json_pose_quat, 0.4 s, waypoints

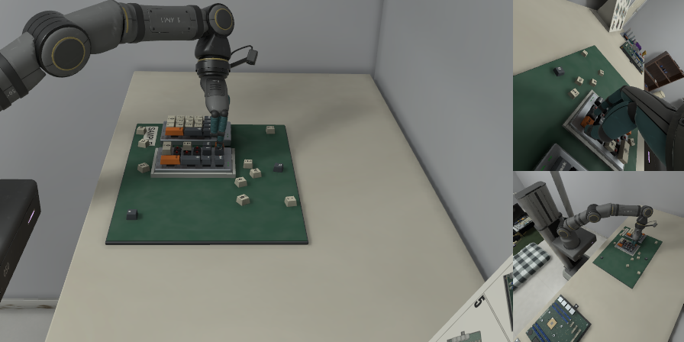R 517 230 53, 1 8 -100, 0 -100 -8, 13, tips 13 22 104, 12 58 106, 6 36 62. Base. Camera 520 -911 607, 5 87 -48, 100 -4 3
{"arm": {"position": [0.517, 0.230, 0.053], "rotation": [0.040, -0.999, -0.001, -0.004], "gripper": 0.013, "thumb": [0.013, 0.022, 0.104], "index": [0.012, 0.058, 0.106], "middle": [0.006, 0.036, 0.062]}, "base": [0.000, 0.000, 0.000]}

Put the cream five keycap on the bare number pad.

{"arm": {"position": [0.536, 0.184, 0.060], "rotation": [0.003, -0.995, -0.100, -0.002], "index": [0.013, 0.057, 0.105]}}
